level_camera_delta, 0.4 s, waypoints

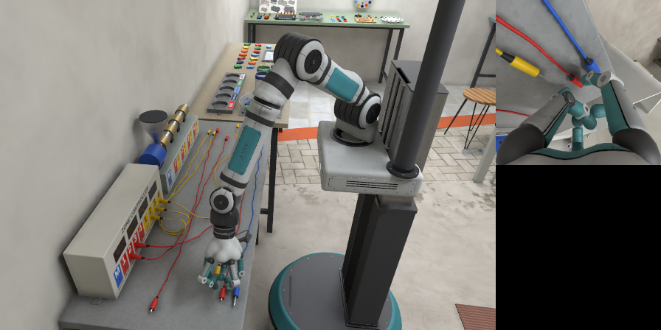R -67 840 645, -4 91 -41, -11 -41 -91, 38, tips 0 28 100, 19 -6 147, 16 22 107, -17 21 107, -20 -6 146. Base. Camera 872, 0 56 83, 100 0 0

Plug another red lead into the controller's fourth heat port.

R488514501491509502501t500500501i500500500m500500500r500501500l500500500 B500500500
